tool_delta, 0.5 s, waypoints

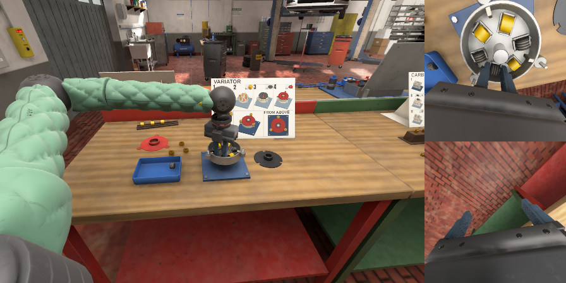R 787 280 141, 0 100 0, -86 0 51, 110. L 29 419 575, 0 100 0, 91 0 -42, 23. Head 31 32. Camera 504, 0 54 84, 100 0 0

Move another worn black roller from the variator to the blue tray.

R500500500500500500500 L499500498499500500477 E500500
